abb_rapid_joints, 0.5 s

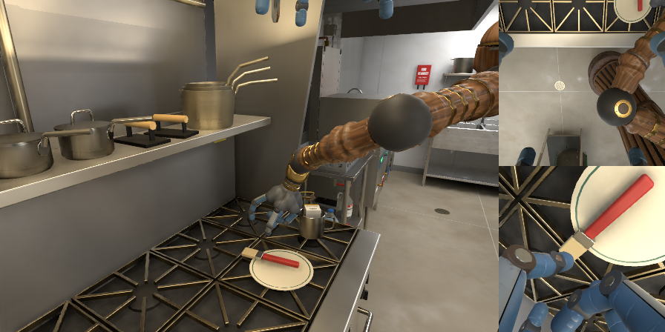R joints -23 86 118 110 125 55 25, 623 -534 1088, 29 -21 -94, 61 79 1, 35, tips 0 -27 179, -25 0 125, 0 27 179, -80 0 179. L joints -2 124 -85 53 -64 113 -29, 668 -122 1731, 0 0 -100, 0 -100 0, 195, tips 0 110 179, 110 0 179, 0 -110 179, -110 0 179. Torso joints 608. Camera 917 374 1629, -22 -93 -31, -97 23 0
T_ROB_R: MoveAbsJ [-23.0,86.3,118.1,110.3,125.4,54.9,25.4], vmax, fine, tool0;
T_ROB_R: g_MoveTo 34.6;
T_ROB_R: Set_thumb [0.0,-27.2,178.8];
T_ROB_R: Set_index [-25.2,0.0,125.5];
T_ROB_R: Set_middle [0.2,27.1,179.0];
T_ROB_R: Set_ring [-80.0,-0.2,178.8];
T_ROB_L: MoveAbsJ [-1.6,123.8,-84.8,52.9,-64.5,113.3,-28.5], vmax, fine, tool0;
T_ROB_L: g_MoveTo 195.4;
T_ROB_L: Set_thumb [0.0,109.8,178.8];
T_ROB_L: Set_index [109.9,0.0,178.8];
T_ROB_L: Set_middle [0.0,-109.8,178.8];
T_ROB_L: Set_ring [-109.9,0.0,178.8];
Set_torso [608.1];

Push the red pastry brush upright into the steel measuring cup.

T_ROB_R: MoveAbsJ [-32.2,77.7,125.2,119.5,149.8,57.5,13.2], vmax, fine, tool0;
T_ROB_R: g_MoveTo 34.8;
T_ROB_R: Set_thumb [0.0,-27.1,178.7];
T_ROB_R: Set_index [-25.3,0.0,125.2];
T_ROB_R: Set_middle [0.2,26.6,179.0];
T_ROB_R: Set_ring [-80.3,-0.2,178.9];
T_ROB_L: MoveAbsJ [-1.6,123.7,-84.8,53.0,-64.5,113.2,-28.5], vmax, fine, tool0;
